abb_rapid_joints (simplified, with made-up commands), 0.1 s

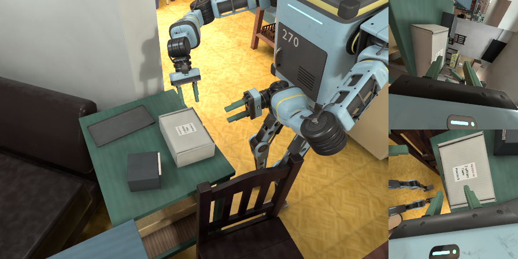R joints 81 34 -78 89 91 -66 -39, 507 -84 159, 3 50 -87, 100 -4 1, 50. L joints 79 24 -117 127 -21 -102 -162, 410 60 170, 96 -11 -25, 25 -3 97, 50. Torso joints 503. Base. Camera 837 669 856, -29 -63 -72, -91 42 0
T_ROB_R: MoveAbsJ [80.6,34.0,-77.7,88.6,90.9,-65.7,-39.0], v10, fine, tool0;
T_ROB_R: g_MoveTo 49.8;
T_ROB_L: MoveAbsJ [78.7,24.0,-117.0,126.9,-21.1,-102.0,-162.3], v10, fine, tool0;
T_ROB_L: g_MoveTo 50.3;
Set_torso [502.9];
Set_base [0.0,0.0,0.0];

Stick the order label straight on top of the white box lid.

T_ROB_R: MoveAbsJ [81.0,37.4,-76.5,91.7,92.3,-67.3,-39.2], v200, fine, tool0;
Set_base [0.0,0.1,0.0];
